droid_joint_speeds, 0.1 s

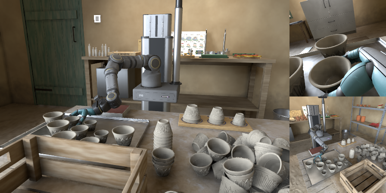R joints 51 84 57 82 34 -77 9, 616 -263 30, 78 -33 -53, -39 -92 0, 66, tips 13 0 104, 18 78 105, 4 79 106. Torso joints 243. Base. Camera 1384 247 379, -95 -21 -25, -22 98 0

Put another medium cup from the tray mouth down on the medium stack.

[0.00, 0.00, 0.00, 0.00, 0.00, 0.00, 0.00, 0.29, 0.000, 0.000, 0.000, 0.000, -0.009, 0.000, 0.000, 0.000, 0.000, 0.000, 0.000, 0.000, 0.00]
